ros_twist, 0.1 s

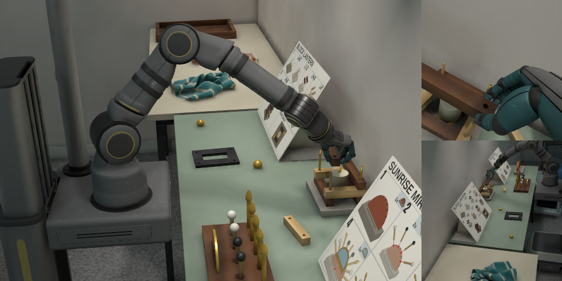R 598 52 160, 2 38 -92, 100 -3 1, 17, tips 14 24 104, 18 53 106, 3 54 105. Base. Camera 205 -1264 836, 5 91 -42, 100 -7 -3

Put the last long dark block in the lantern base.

twist: {linear: {x: -0.025, y: 0.010, z: -0.050}, angular: {x: 0.01, y: -0.01, z: 0.10}}
gripper: {position: 0.002}
thumb: {thumb_x: 0.000, thumb_y: 0.000, thumb_z: 0.000}
index: {index_x: 0.000, index_y: 0.000, index_z: 0.000}
middle: {middle_x: 0.000, middle_y: 0.000, middle_z: 0.000}
cmd_vel: {linear: {x: 0.000, y: 0.000}, angular: {z: 0.00}}
